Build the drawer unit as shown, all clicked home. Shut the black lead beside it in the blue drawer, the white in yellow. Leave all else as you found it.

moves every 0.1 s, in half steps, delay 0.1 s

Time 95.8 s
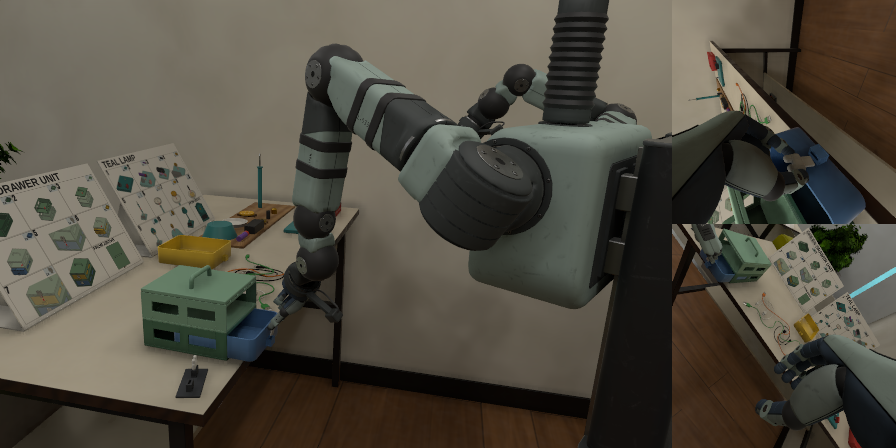C517 R568564551499600500400499508033t513517604i517562606m503562605r489562602e654528538 L479622480439579502479486403009t513476604i513447605m505463553r491465547e503508450

L500506500
hold
hold
hold
L497500500502504499500
L496500501502510499500
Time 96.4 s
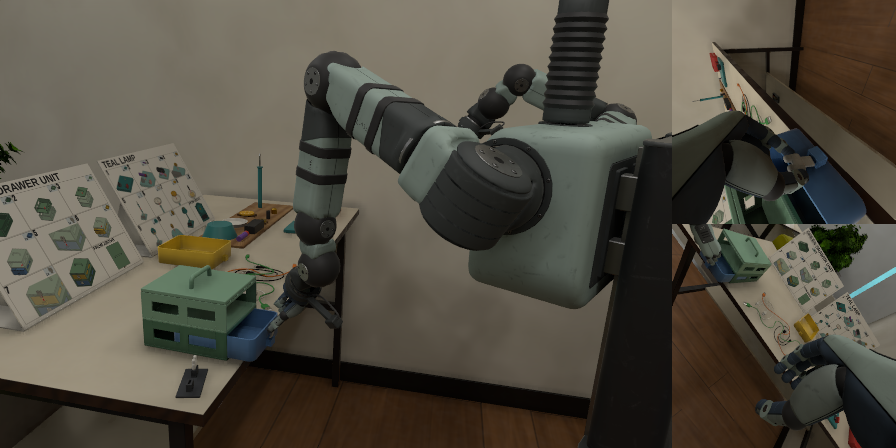C517 R568564551499600500400499508033t513517604i517562606m503562605r489562602e654528538 L479623480437578504479488403009t513476604i513447605m505463553r491465547e502510451

L494502500501508502500
L497502500500502506500
L497502500
L500502500
L502504499499500496500
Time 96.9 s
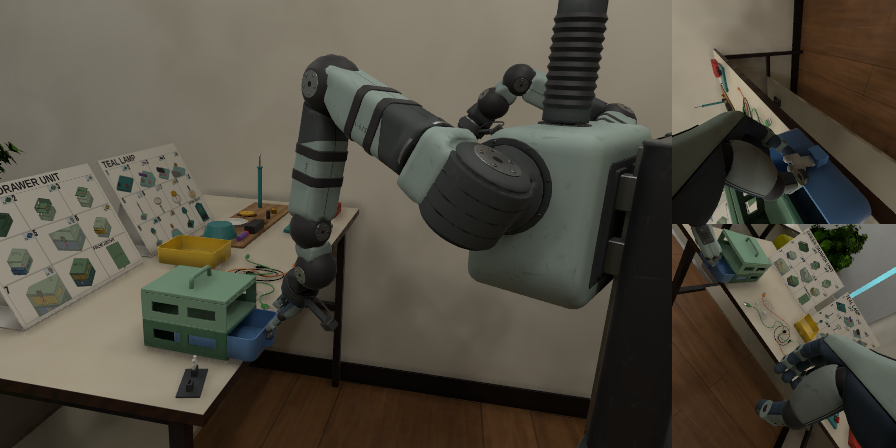C517 R568564551499600500400499508033t513517604i517562606m503562605r489562602e654528538 L478624481436577506475487404009t513476604i513447605m505463553r491465547e502512451

L504504499499500493500
L502502499505502490500
L499502498509502489500t503489497m500499499r500499500
L495504497514502488500
R500498497 L495506494516504488500
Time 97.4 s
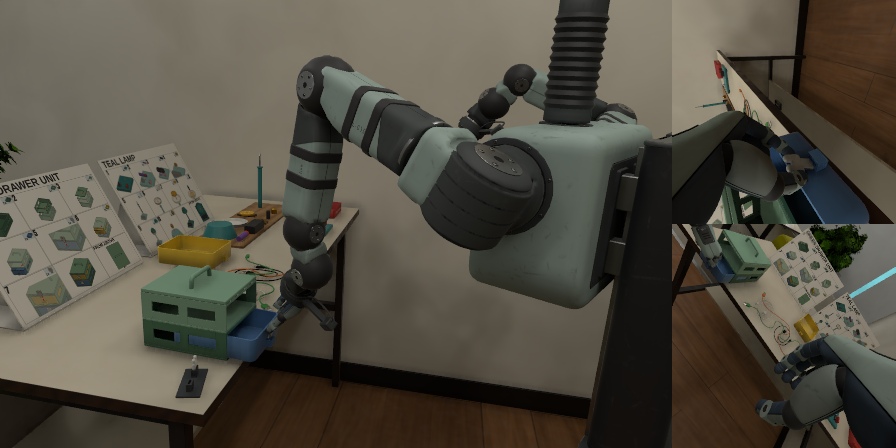C517 R568564551499600500400499508033t513517604i517562606m503562605r489562602e654528538 L479624481442581510474492404010t512477604i513447605m505462553r491464547e498513448

L492508491516504488500
L492508491516504488500
hold
hold
L496504498502500499500
